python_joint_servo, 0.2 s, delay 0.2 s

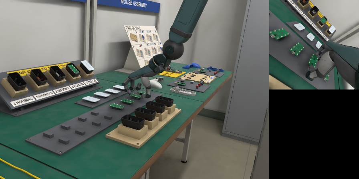R joints 90 62 99 -21 0, 75 -589 13, 0 -4 -100, 0 -100 4, 28, tips 17 17 107, 16 77 108, 7 43 67. Torso joints 730. Base. Camera 906 -168 310, -85 -44 -28, -48 87 8
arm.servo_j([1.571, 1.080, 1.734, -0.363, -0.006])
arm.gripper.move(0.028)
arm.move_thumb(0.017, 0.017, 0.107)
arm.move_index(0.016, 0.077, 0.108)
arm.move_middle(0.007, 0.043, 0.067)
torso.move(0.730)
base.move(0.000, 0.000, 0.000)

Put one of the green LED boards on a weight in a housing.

arm.servo_j([1.559, 0.985, 1.840, -0.373, 0.003])
arm.gripper.move(0.013)
arm.move_thumb(0.016, 0.020, 0.106)
arm.move_index(0.016, 0.074, 0.107)
